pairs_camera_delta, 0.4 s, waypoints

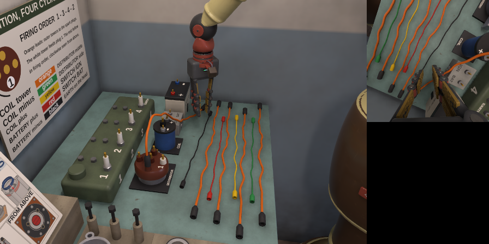R 65 -48 1151, 2 85 53, -94 19 -28, 26. Base. Camera 1471, 0 -83 -55

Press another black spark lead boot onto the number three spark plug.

position x=+2 y=-38 z=+64 rotation rx=+7.7 ry=+30.3 rz=+20.7 | base forward=+0 left=+0 turn_left=+0.0
